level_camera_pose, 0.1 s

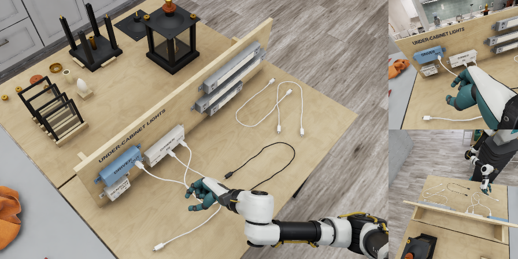R -15 906 369, -72 67 -19, -26 0 97, 13, tips 15 27 124, 15 67 126, 6 44 74, -10 41 66, -21 39 60. Base. Camera 1058, 0 82 57, 100 0 0
R496727342428567481474500597013t500500500i500500500m500500500r500500500l500500500 B500500500

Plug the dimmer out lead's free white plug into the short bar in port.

R496727342428567481474500597012t499500500m500500499 B496494529
